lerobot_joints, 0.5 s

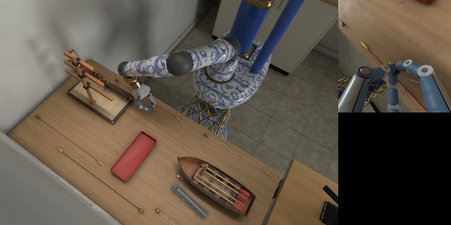R joints 12 64 -49 99 63 84 -2, 387 -204 51, 0 57 -82, 2 -82 -57, 5, tips 0 -7 143, 11 3 144, -12 3 144. Torso joints 591. Base. Camera 884 164 1152, -42 -22 -88, -55 83 6
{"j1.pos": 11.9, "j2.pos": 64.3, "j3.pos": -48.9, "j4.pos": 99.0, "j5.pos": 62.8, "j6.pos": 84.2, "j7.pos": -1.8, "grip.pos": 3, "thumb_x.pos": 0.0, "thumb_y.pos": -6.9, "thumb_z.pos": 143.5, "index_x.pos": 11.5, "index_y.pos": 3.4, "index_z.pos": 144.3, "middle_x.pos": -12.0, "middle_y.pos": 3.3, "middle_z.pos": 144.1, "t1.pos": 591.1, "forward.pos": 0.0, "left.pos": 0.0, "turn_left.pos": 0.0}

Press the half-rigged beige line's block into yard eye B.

{"j1.pos": 9.6, "j2.pos": 57.0, "j3.pos": -56.4, "j4.pos": 105.4, "j5.pos": 63.9, "j6.pos": 85.2, "j7.pos": 5.8, "grip.pos": 0, "thumb_x.pos": 0.0, "thumb_y.pos": -3.1, "thumb_z.pos": 141.6, "index_x.pos": -7.6, "index_y.pos": -0.6, "index_z.pos": 133.2, "middle_x.pos": 7.0, "middle_y.pos": -0.7, "middle_z.pos": 133.1, "t1.pos": 590.6, "forward.pos": 0.0, "left.pos": 0.0, "turn_left.pos": 0.0}
